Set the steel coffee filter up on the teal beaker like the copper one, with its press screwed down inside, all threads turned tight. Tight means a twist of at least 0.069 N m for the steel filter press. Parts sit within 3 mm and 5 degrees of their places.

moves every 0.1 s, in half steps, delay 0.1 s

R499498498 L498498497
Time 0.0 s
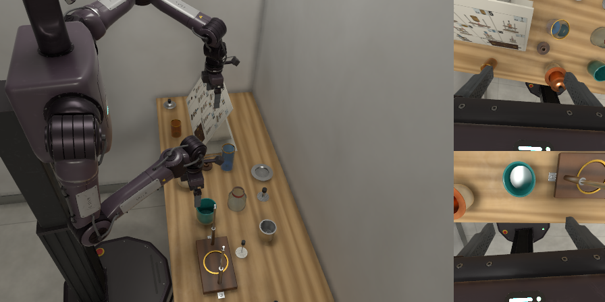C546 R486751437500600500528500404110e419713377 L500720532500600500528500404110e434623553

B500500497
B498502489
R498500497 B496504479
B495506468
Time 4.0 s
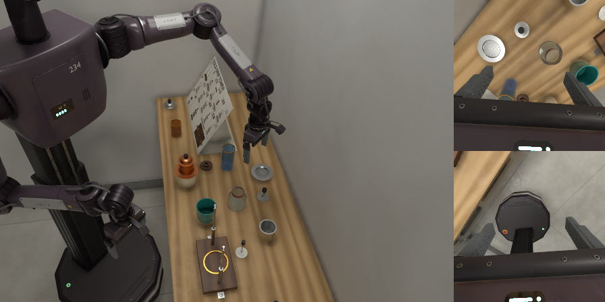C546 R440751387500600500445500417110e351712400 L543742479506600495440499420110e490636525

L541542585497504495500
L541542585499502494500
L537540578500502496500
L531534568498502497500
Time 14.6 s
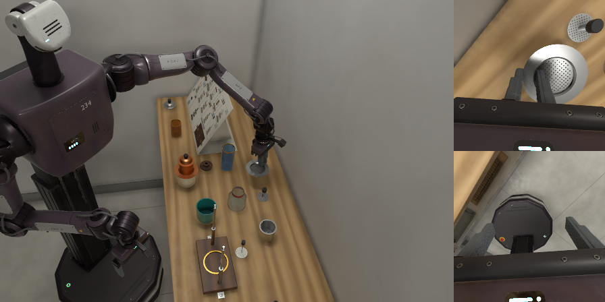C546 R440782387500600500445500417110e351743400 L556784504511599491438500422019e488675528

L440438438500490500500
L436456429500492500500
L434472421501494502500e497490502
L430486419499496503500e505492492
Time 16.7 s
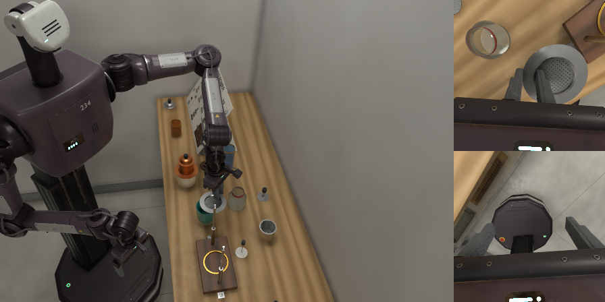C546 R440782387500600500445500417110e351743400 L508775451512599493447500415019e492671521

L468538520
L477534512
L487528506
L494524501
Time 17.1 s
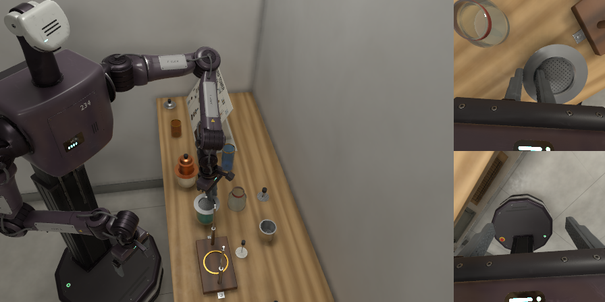C546 R440782387500600500445500417110e351743400 L503781454512599493447500415019e491673522

L497520499
L497510499
hold
hold
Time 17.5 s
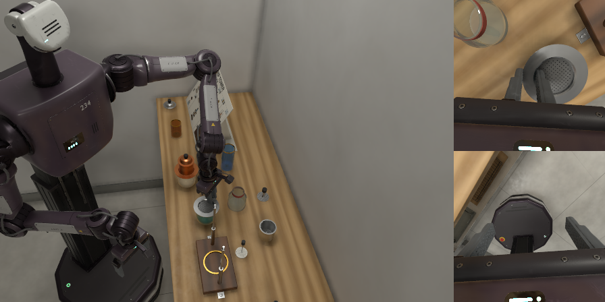C546 R440782387500600500445500417110e351743400 L503785454512599493447500415019e491675521

L498500501500500500515
hold
hold
hold
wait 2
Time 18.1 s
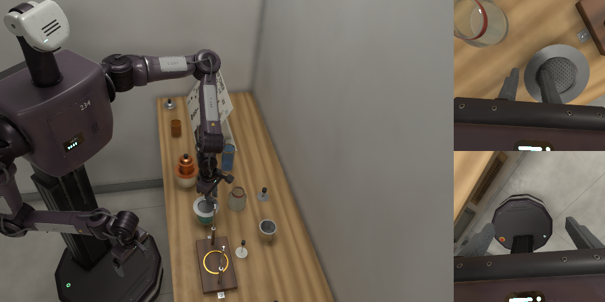C546 R440782387500600500445500417110e351743400 L503785454512599493447500415034e491675521

L496490498
L496476498
L504462495499500498500e499482503
L514458489499502498500e503480501
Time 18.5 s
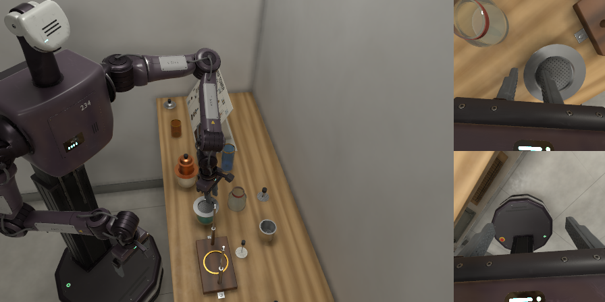C546 R440782387500600500445500417110e351743400 L503782454512599493447500415034e491674522

L531458478498504497540e505482490
L551464468497504495540
L571474458496504493540
L582488453496504493540
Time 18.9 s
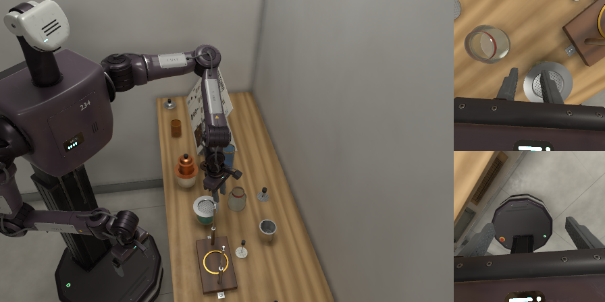C546 R439782387500600500445500417110e351743400 L512774448514598490445500416034e492670521

L588494452496504493540
L589500454499504494540e517498437
L590504455497504495526
L593506456496504493500
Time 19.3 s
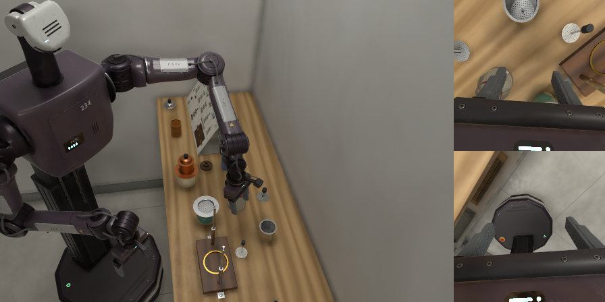C546 R440782387500600500445500417110e351744400 L532774438518598487442500418075e495671510

L587510462497504495500
L577510468497504495500
L561508476
L543506485
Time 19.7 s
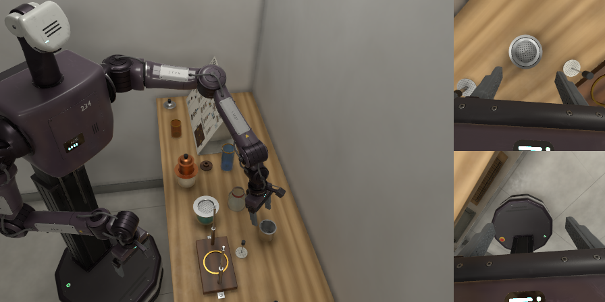C546 R440782387500600500445500417110e351744400 L551776430520597484440500420082e497674496

L524502492
hold
L497498499499500498500
hold
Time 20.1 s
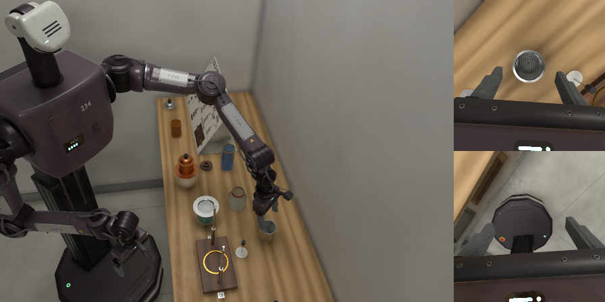C546 R440782387500600500445500417110e351744400 L556777428521596484440500420082e497676490

hold
L497510499e499504484
L499524498
L499538498
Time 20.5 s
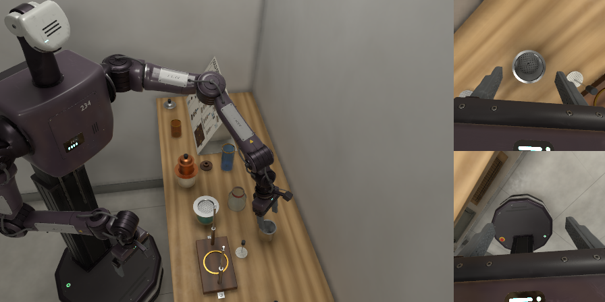C546 R440782387500600500445500417110e351744400 L556779428521596484440500420082e496676490

L499544498
L501540497501500497500
L502530496
L501524497
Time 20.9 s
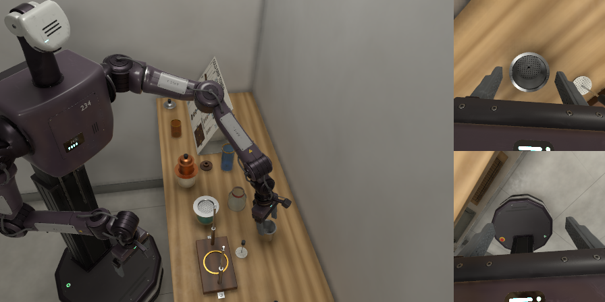C546 R440782387500600500445500417110e351743400 L557788428522596484440500420082e495682485

L501518497
L499508498
hold
L496498500
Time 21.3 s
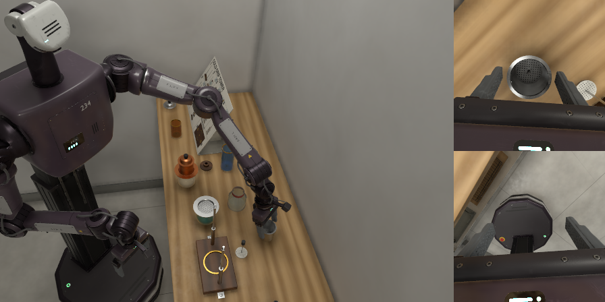C546 R440782387500600500445500417110e351743400 L557792427522596484440501420082e494686482

L496498500500500500495
hold
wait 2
L497498499500500500495
hold
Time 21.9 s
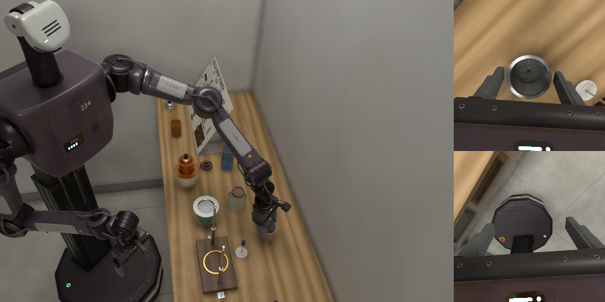C546 R440782387500600500445500417110e351743400 L557792427522596484440500420077e494686482

L496496500500500500495
hold
L498496501500500500495
hold
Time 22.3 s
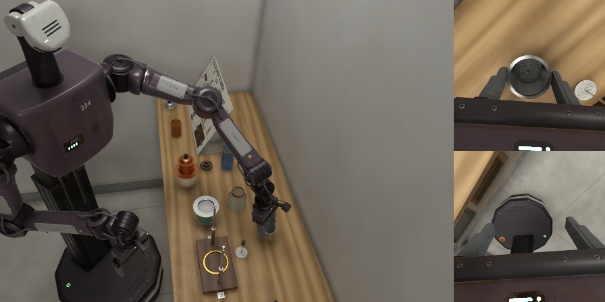C546 R440782387500600500445500417110e351743400 L557792427522596484440500420067e494686482

L496498500500500500495
hold
hold
hold
L494482501
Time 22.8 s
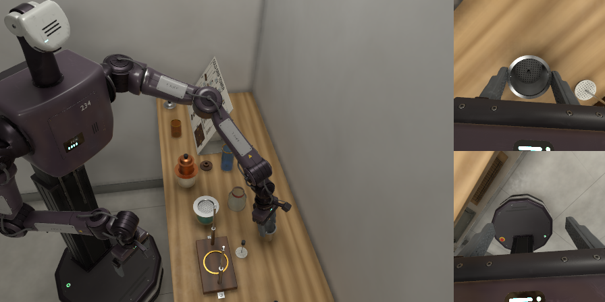C546 R440782387500600500445500417110e351743400 L557792427521596484440500420066e494686482

L488466503
L469452507500502500500
L448444511500504500500e510454557
L430440520500506500500e505448572
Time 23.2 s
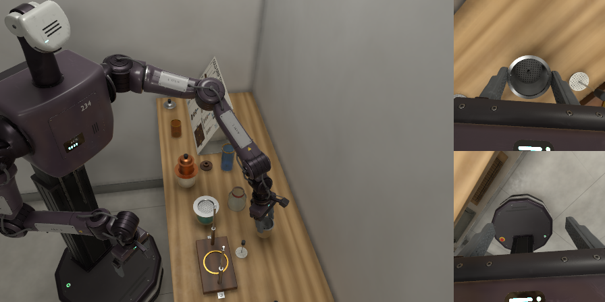C546 R440782387500600500445500417110e351743400 L553785428521596484439500421066e496681488

L417440526500506500500e500456578
L412444529500504500500e495466571
L409446529500504500500e490470567
Re503500501 L408452530501504502500e487478562
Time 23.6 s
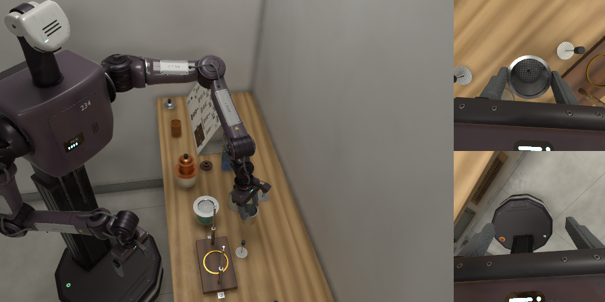C546 R440782387500600500445500417110e351744400 L536772434522596483436500423066e496671505

L405458529501504502500e485484555
L401472531e486492549
L400482529500502500500e486496542
L405494526500504500500e490500532
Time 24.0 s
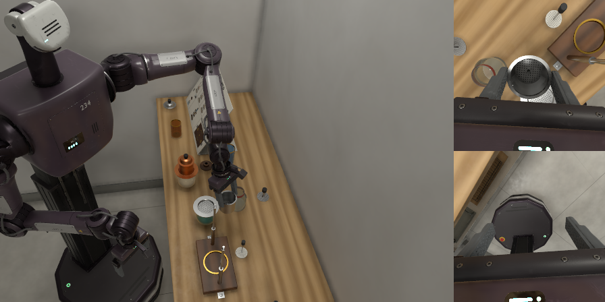C546 R440782387500600500445500417110e351743400 L512764441521596482434500425066e491667521

L417502522
L439504515
L460504508
L479502504
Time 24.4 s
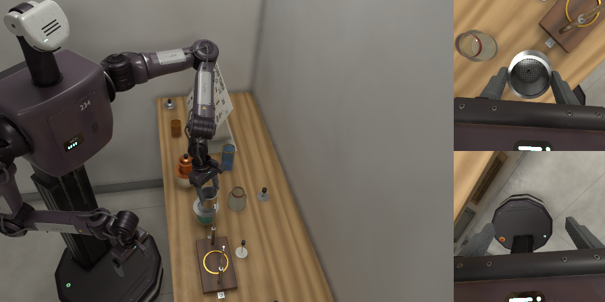C546 R439782387500600500445500417110e351743400 L500765445521596482433500425066e490668525

hold
hold
hold
hold
L499510498
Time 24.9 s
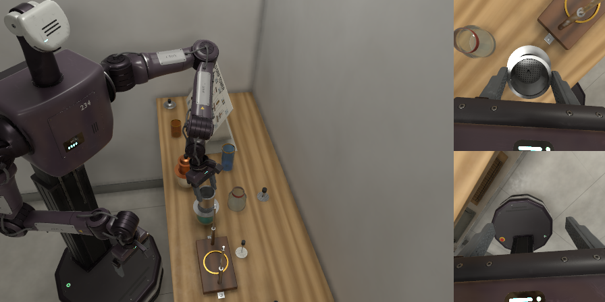C546 R440782387500600500445500417110e351743400 L498765445520596482433500425066e490668526

L499524498
L497526499
L496522498
L496520498
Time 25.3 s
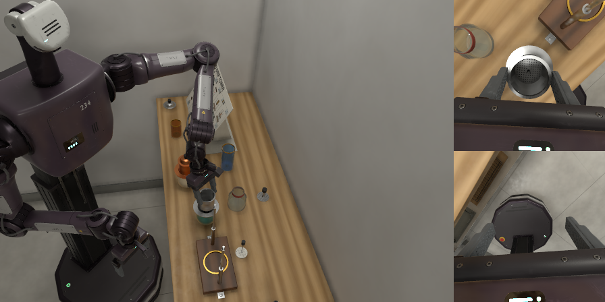C546 R440782387500600500445500417110e351743400 L498770445520596482433500425066e490670524

L497516499500502500515
L498508501
hold
hold
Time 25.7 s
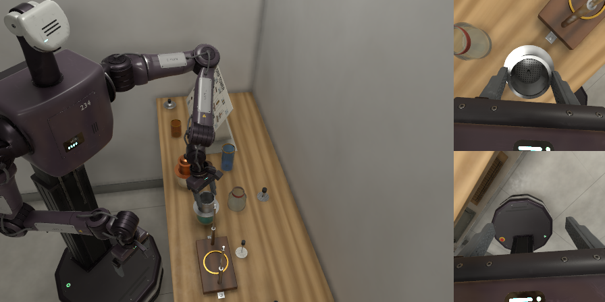C546 R440782387500600500445500417110e351743400 L498773445520596482433500426066e491671524

hold
hold
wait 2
L497482499
L497466499
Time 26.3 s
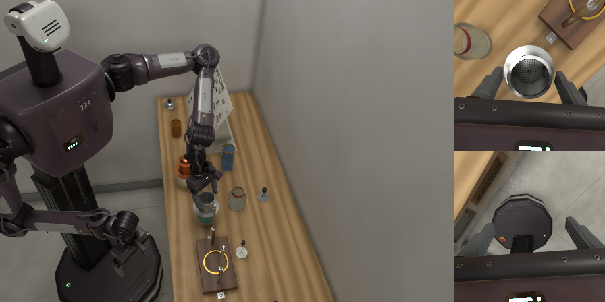C546 R440782387500600500445500417110e351743400 L498773445520596482433500426081e490671524

L505460504502496503500e498480501
L518464510507494507495e503478493
L541470519509494511500e502484496
L557482530511492514500e503488493
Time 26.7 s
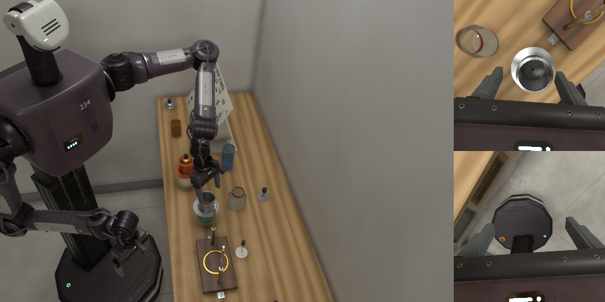C546 R439782387500600500445500417110e351743400 L502765447517597485435500424081e490668525

L574494539511490514500e504490491
L583504542509492511495
L586514543508494509500
L588518542507496507495
